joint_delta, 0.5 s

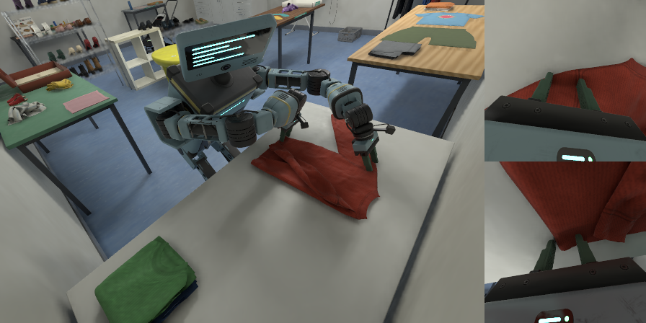R joints 134 -9 -96 85 -69 84 -88, 375 136 16, -21 -1 -98, 0 -100 1, 40. L joints 126 22 -91 63 -107 69 -136, 755 174 17, 46 0 -89, 0 -100 0, 47. Torso joints 265. Base. Camera 863 -585 669, -55 49 -67, 73 67 -12

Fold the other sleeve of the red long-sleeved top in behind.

R499508498510498497504484 L498494499499496498506481 B500500500
